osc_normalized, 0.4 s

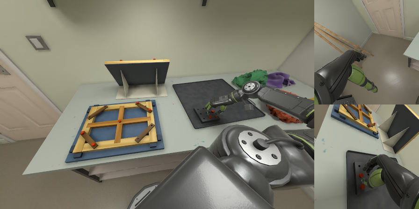R 195 -563 64, -1 0 -100, 87 50 -1, 19, tips 15 29 124, 24 64 125, 6 64 125, -10 40 66, -22 39 60. L 296 448 422, 0 0 -100, -82 -57 0, 96, tips 15 12 123, 21 -106 124, 4 -106 125, -13 -107 122, -28 -104 102. Base. Head -38 45. Camera 82 -51 548, 56 -44 -71, -62 -78 0

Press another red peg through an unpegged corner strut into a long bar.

[-0.003, -0.003, -0.114, 0.000, -0.001, -0.007, 0.59, 0.000, 0.000, 0.000, 0.000, 0.000, 0.000, 0.000, 0.000, 0.000, 0.000, 0.000, 0.000, 0.000, 0.000, 0.000, 0.000, 0.000, 0.000, 0.000, 0.000, 0.000, -1.00, 0.000, 0.000, 0.000, 0.000, 0.000, 0.000, 0.000, 0.000, 0.000, 0.000, 0.000, 0.000, 0.000, 0.000, 0.000, 0.000, 0.000, 0.000, 0.000, 0.000]
